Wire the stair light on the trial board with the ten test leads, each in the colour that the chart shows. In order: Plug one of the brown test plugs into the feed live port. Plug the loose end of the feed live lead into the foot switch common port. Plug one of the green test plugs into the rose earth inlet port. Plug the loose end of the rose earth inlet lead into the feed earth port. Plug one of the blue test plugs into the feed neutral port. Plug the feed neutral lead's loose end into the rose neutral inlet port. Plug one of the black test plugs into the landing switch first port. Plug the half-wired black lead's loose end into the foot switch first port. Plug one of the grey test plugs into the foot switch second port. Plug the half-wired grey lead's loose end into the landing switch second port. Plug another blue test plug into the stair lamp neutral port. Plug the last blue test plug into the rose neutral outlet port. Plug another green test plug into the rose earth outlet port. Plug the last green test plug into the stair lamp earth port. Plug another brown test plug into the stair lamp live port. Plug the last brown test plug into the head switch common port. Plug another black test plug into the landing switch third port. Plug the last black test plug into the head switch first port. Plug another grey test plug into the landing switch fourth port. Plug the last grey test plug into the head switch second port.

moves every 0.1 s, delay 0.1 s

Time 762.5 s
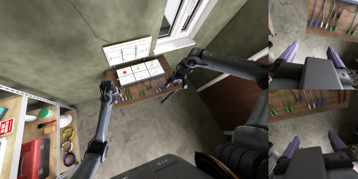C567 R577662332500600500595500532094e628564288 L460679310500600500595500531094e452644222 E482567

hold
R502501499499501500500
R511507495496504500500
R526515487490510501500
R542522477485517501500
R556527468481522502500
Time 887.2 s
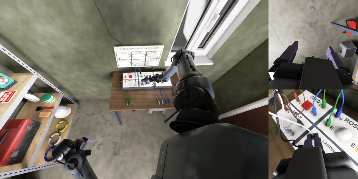C557 R522702412437567539553500585012e573585360 L418682248500600500536500593094e480647186 E431557

hold
R501503499499500499510
R501503499499500499509
hold
hold
R503494498
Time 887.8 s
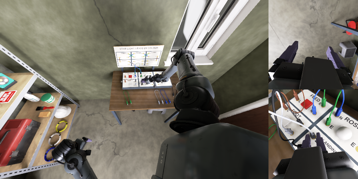C557 R522703412437568539553500585021e572585360 L418681248500600500536500593094e480647186 E431557

R511484494
R521478488500500500507
R529477483
R534479475497502498500
R538482465492504494500
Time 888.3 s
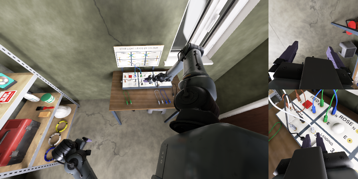C557 R533694406438568539554500584028e584572358 L418681248500600500536500593094e480647186 E431557

R534485460486507489500
R526489460480509486500
R521492461477510484500
R522494463477511483500
R526496465477511482500
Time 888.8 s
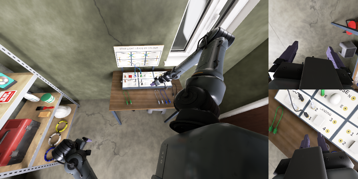C557 R550687382465592518570512571028e596552350 L418681248500600500536500593094e480647186 E431557

R530499467477511482500
R533501469477511482500
R536503471477511482500
R536506473477511482500
R535511474477512482500
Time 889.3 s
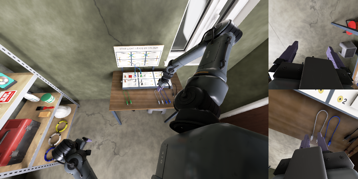C557 R566687367495599485585513551028e592551352 L418681248500600500536500593094e480647186 E431557

R533518478477512482500
R529527483478511483500
R522531489481509486500
R513529494486506490500
R507520498492504493500
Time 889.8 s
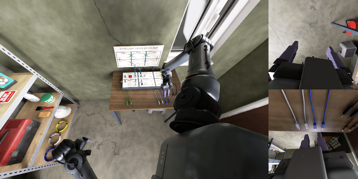C557 R582700357516582445596501530028e579575360 L418681248500600500536500593094e480647186 E431557

R502509500
hold
hold
R500500501
R501505497
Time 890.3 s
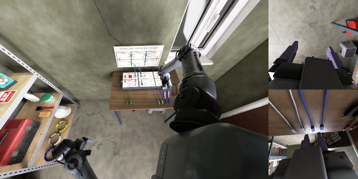C557 R582703357517580443596499528028e577579360 L418681248500600500536500593094e480647186 E431557

R503515491500501501500
R504521487
R504520487501501500500
R503516490
R502512492
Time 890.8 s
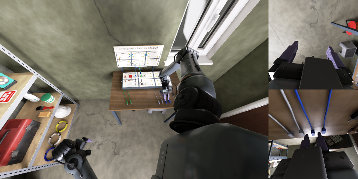C557 R584712352516581443596500527028e576584359 L418681248500600500536500593094e480647186 E431557

R501508494
hold
hold
R501500500500500501472
hold
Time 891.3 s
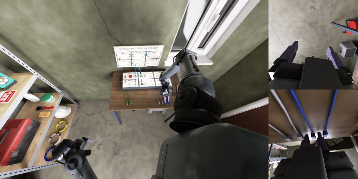C557 R584714350516581443596500527028e576585359 L418681248500600500536500593094e480647186 E431557

R500500500500500500500
hold
hold
hold
hold
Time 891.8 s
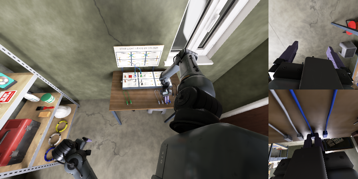C557 R584714350516581443596500527012e576585359 L418681248500600500536500593094e480647186 E431557

hold
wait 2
R500487500
R500473501501499502500
R499464504504497506500
R497461505507495511500
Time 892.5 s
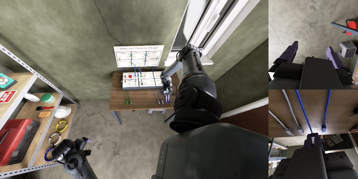C557 R584704351514583446596503529012e580574359 L418681248500600500536500593094e480647186 E431557

R494462507511494518500e528443487
R493465508514495523500
R494467507516495524500
R494467507518495524500
R492467509520494523500
